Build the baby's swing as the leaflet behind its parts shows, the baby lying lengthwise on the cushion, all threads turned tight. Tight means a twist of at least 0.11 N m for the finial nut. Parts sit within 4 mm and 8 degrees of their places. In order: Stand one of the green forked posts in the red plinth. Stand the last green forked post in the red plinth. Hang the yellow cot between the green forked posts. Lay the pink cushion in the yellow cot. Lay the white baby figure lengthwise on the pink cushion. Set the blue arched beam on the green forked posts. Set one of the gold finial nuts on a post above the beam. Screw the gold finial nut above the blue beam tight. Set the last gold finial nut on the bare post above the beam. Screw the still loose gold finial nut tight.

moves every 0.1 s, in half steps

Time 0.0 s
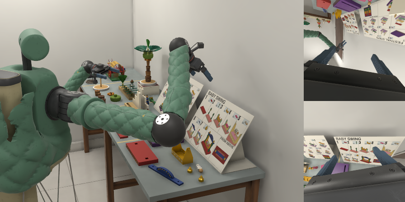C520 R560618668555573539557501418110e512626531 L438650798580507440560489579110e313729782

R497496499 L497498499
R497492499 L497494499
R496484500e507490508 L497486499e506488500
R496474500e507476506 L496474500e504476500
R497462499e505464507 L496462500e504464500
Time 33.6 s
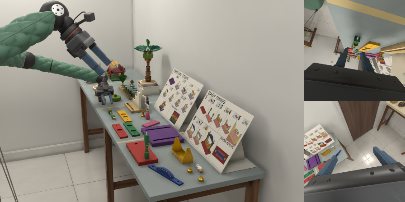C520 R463571525568573496494501400110e340578447 L428703806528557423594500534038e296632819

L497512499
L498502501
hold
L498498501
hold
L502506495
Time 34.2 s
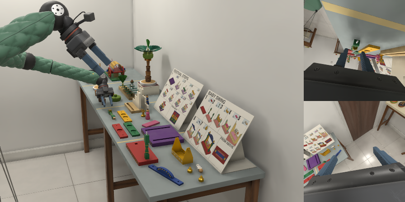C520 R463571525568573496494501400110e340578447 L428705806528557423594500534038e297633819

L505514490
L508526482
L507534478
L505532479
L503524484
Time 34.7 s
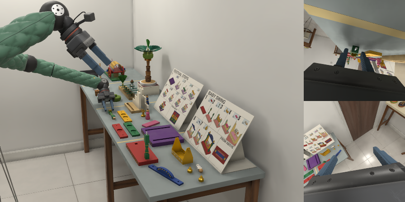C520 R464571525568573496494501400110e340578447 L430713802528557423594500534038e299637817

L501510491
hold
hold
L498498501500500500462
hold
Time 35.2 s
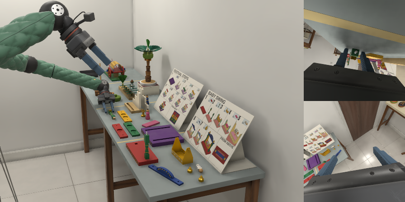C520 R463571525568573496494501400110e340578447 L431715801528557423594500534038e300638817

hold
hold
L498496501
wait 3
L498478501
L499456498
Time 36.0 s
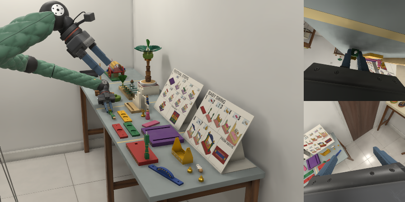C520 R463571525568573496494501400110e340578447 L431713801528557423594500534019e300637817

L502432489504500500500
L507420474510500503500e501456515
L518420451520500508500
L527434428528500511500
L534444413532500512500
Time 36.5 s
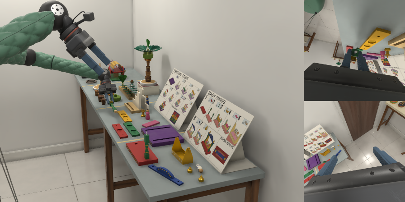C520 R463571525568573496494501400110e340578447 L435695791525569432594500534019e299625821

L535452410532500512500
L534456408532502512500
L534460408534502511500e577454488
L535464410535500513500
L535466406535500513500
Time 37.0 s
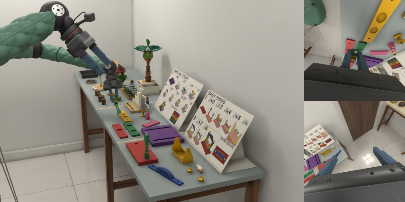C520 R464571525568573496494501400110e340578447 L445685766516588456594500534019e315613819

L535470406533500513500
L535472406532500512500
L533474406532500512500
L535474404534500511500e620462438
L536476403534500511500e625458428
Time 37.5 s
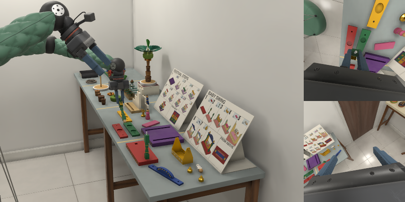C520 R464571525568573496494501400110e340578447 L455678741505599485594500534019e341603808

L536478403534500511500e625462417
L535482406533500513500e621470408
L535480406532500512500e620466398
L534484402534502511500e619470385
L533484405534500511500
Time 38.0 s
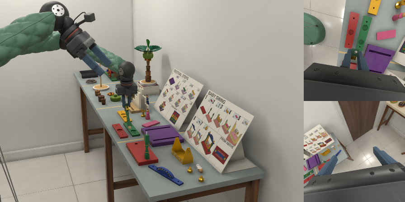C520 R464571525568573496494501400110e340579447 L465674715494599516594500534019e371592785

L536484401532500512500
L536486403532500512500
L535490404532500512500
L535494404532502512500
L530510414529502508500e569506348
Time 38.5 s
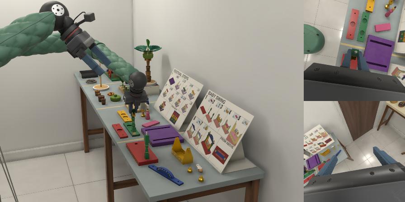C520 R464571525568573496494501400110e340579447 L475672689484588544594501534019e395589750

L525526429524500508500e555502356
L512532459515500505500e534502398
L503526486
L498516505
L496504506
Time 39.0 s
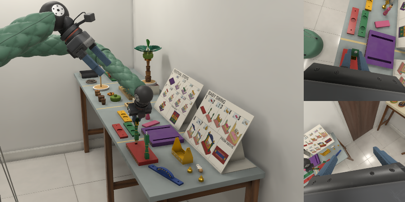C520 R464571524568573496494501400110e340578447 L479679679480582554594501534019e402588731

hold
hold
L497500497
L496504500502500499500
L494506502
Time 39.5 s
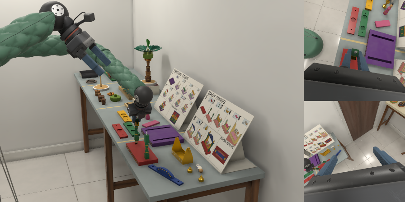C520 R463571524568573496494501400110e340578447 L479680679480582554594500534019e402589731

L495506504
L497514503
L496522501
L496518500
L498510501
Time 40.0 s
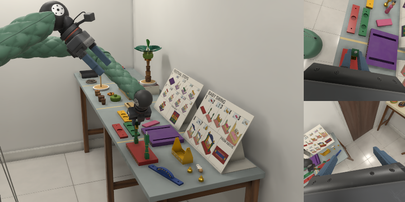C520 R464571525568573496494501400110e340578447 L478684679481581555594500534019e402592730

L498504501
hold
hold
hold
L496498501499500498519
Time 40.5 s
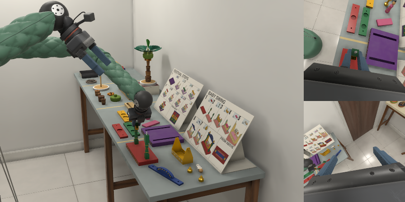C520 R463571525568573496494501400110e340578447 L479685679481581555594500534019e403592730

hold
hold
hold
R497498503500500500462 L498494501
R504512518497494503500 L498480501
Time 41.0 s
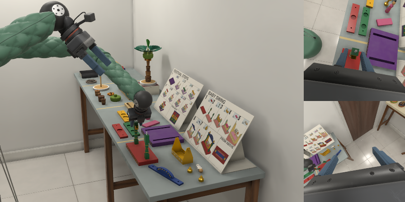C520 R464572525568574497494500400094e340578447 L479685679481582555594499534038e402592730

R513528536494486507500 L494460502
R525550557489480511500e568514511 L487440511497502499500
R532564569487476511500e584516518 L477432524496502495500
R536570578488472513500e591520521 L459442550494504489500
R534572581488470513500e593522525 L438458568490508485500
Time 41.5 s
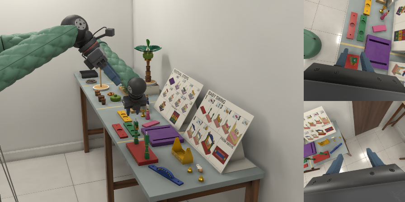C520 R472586539561579502514492401072e356580451 L474672684486584553595496532038e398582742

R531572578488470513500 L427472579487510483500
R533570577490470512500 L424474582487508483500
R536570574490470512500 L425474579487508483500
R537574576490470512500 L425476579487510481500
R537572576491470510500 L429476578487508481500
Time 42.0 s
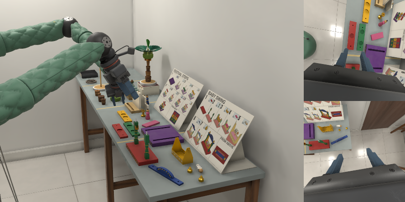C520 R482606560549587508541485410072e379588458 L455665705505590543596483524038e378573775

R538572578493468509500 L427476579487508483500e407486601
R538572578493468509500 L426474581487508483500e400488597
R532570575493470509500 L429474578487510483500e395496590
R532570575495468508500 L427474579487510483500e384506590
R537570576495468508500e578546561 L427474579489508481500e378508584
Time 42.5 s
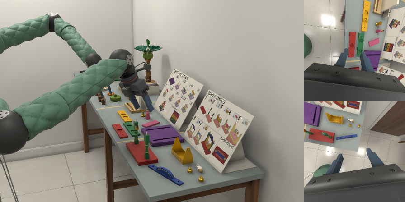C520 R493628582536592516569485429072e399600471 L435659728525592530593469518038e348570803

R537570576495466508500 L428474576489508481500e369512579
R536572578496466508500 L427474579487510483500e360516571
R536572578499466509500 L425472579487510483500e351520564
R535570577498466507500 L430472575487508483500e353520553
R538572578498466507500 L443480560491506486500
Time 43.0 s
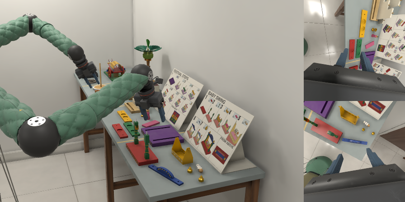C520 R503648603523595523589490455072e416611486 L417652748541589517589456515038e307573822

R537570576500466506500 L461486538495504491500
R538570573500466506500 L483492517498502494500
R538572573501468504500
R538570573501468504500
R534570575504468505500
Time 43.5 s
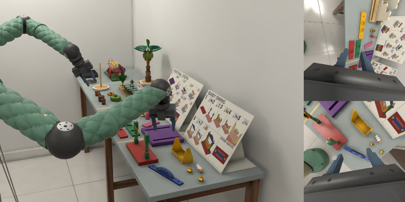C520 R514668623509595529599496485072e429623506 L414651752545588515587453515038e296575825

R533568577504466505500
R534566575505466502500
R535566577505468502500
R534568575505468502500
R537570576507466502500
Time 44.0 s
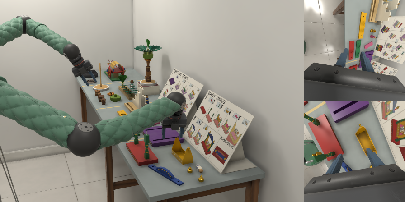C520 R524687643495594534599500516072e438633530 L413651752545588515587453515038e296575825

R536570574510468503500
R535570570509470501500
R530570563507472502500
R519556540504482500500 L496496500
R506536515
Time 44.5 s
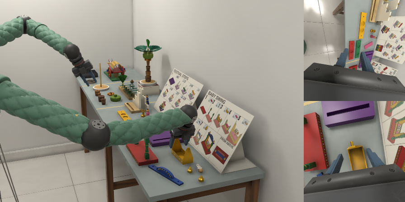C520 R532706658484591537593501538072e444641555 L413651752545588515587453515038e296575825

R499516498501500497500
hold
hold
hold
R500498500
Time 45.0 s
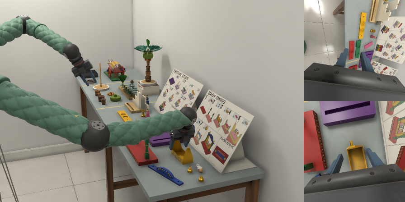C520 R532707659485591537593500538072e443642556 L413651752545588515587453515038e295575825

hold
L499498498
hold
L499496496
hold
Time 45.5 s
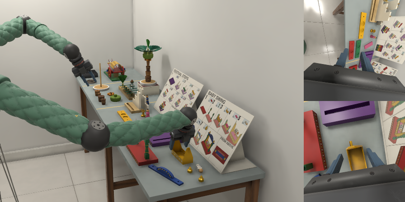C520 R532707659485591537593500538072e443642556 L413651752545588515587453515038e296575825

hold
hold
R498514501
R500532504500498500500
R498536505 L499498498
R496526506
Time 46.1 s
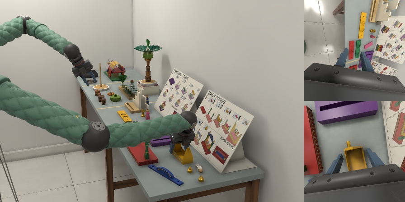C520 R532713660484591537592500538072e443644559 L414651752545588515587453515038e296575825

R495514504
R496502501
hold
R499496496500500500460
R499498498500500500460
R499498498502500499460
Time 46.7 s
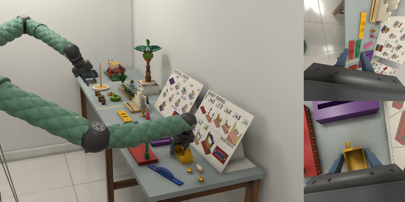C520 R532715660484592537592500538056e443645560 L413651752545588515587453515038e296575825

R497496499502500499460
R497498499500500500490
R497498499500500500490
R497496499500500500490
hold
R499496498
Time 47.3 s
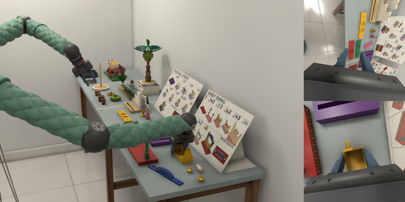C520 R532715660484591537592500538055e443645559 L414651752545588515587453515038e296575825

hold
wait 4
R497494497
hold
R497494497
hold
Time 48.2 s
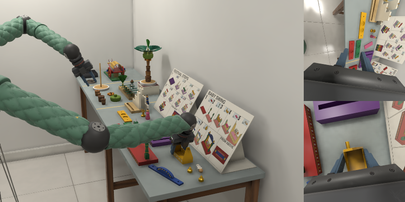C520 R532714660484591537592500539055e443645559 L414651752545588515587453515038e296575825

hold
R499478498
R497456499
R493428498
R485410501
R473396502501502502500
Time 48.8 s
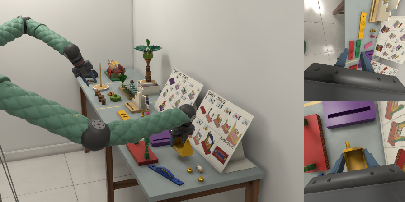C520 R531701660485592537592500538055e444640555 L414651752545588515587453515038e296575825

R460394506
R445398508500502500500
R438402512
R428414512501502502500
R418422516501502502500
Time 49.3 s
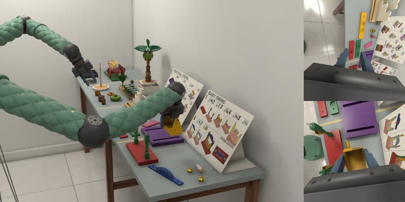C520 R516676663485591538593500536055e444633544 L413651752545588515587453515038e296575825

R408436517
R399452521500502500500
R393478521
R394502520501502502500
R412536516
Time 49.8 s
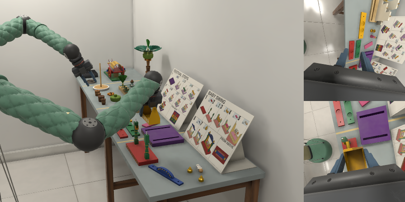C520 R491667668487592538594500534055e441632535 L413651752545588515587453515038e296575825

R434558512
R463556505
R489536500
R497516499
hold
